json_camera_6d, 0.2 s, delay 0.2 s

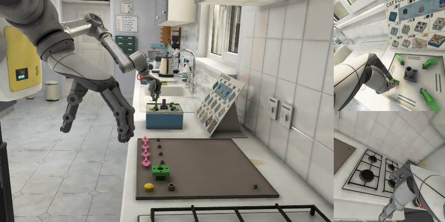R -131 33 555, -3 97 25, 97 9 -23, 104, tips 9 -10 133, 25 112 135, 6 113 135, -11 113 131. L -64 -69 1621, 1 100 6, -66 5 -75, 0, tips 17 -40 134, 18 -59 135, 7 -49 67, -11 -46 60. Base. Camera 479, 3 -97 -25
{"right": {"position": [-0.131, 0.033, 0.555], "rotation": [0.249, -0.238, 0.939, 0.968, 0.092, -0.234], "gripper": 0.104, "thumb": [0.009, -0.010, 0.133], "index": [0.025, 0.112, 0.135], "middle": [0.006, 0.113, 0.135], "ring": [-0.011, 0.113, 0.131]}, "left": {"position": [-0.064, -0.069, 1.621], "rotation": [0.755, 0.034, -0.654, -0.655, 0.051, -0.754], "gripper": 0.000, "thumb": [0.017, -0.040, 0.134], "index": [0.018, -0.059, 0.135], "middle": [0.007, -0.049, 0.067], "ring": [-0.011, -0.046, 0.060]}, "base": [0.000, 0.000, 0.000]}

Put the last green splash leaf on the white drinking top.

{"right": {"position": [-0.132, 0.033, 0.555], "rotation": [0.249, -0.238, 0.939, 0.968, 0.092, -0.234], "gripper": 0.104, "thumb": [0.009, -0.010, 0.133], "index": [0.025, 0.112, 0.135], "middle": [0.007, 0.113, 0.135], "ring": [-0.011, 0.113, 0.131]}, "left": {"position": [-0.065, -0.070, 1.623], "rotation": [0.758, -0.015, -0.652, -0.649, 0.080, -0.757], "gripper": 0.000, "thumb": [0.016, -0.054, 0.129], "index": [0.020, -0.046, 0.130], "middle": [0.007, -0.049, 0.067], "ring": [-0.011, -0.045, 0.061]}, "base": [0.000, 0.000, 0.000]}
